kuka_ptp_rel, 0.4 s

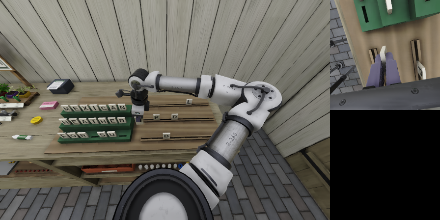R joints 54 103 -83 127 -72 77 -17, 606 118 147, 0 19 -98, 100 1 0, 6. Torso joints 626. Base. Camera 249 -3 597, 67 -2 -74, -3 -100 0

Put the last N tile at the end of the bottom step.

PTP_REL {A1 -12.17, A2 1.16, A3 -4.09, A4 0.87, A5 -4.01, A6 -4.49, A7 12.45}
GRIP(0.0)
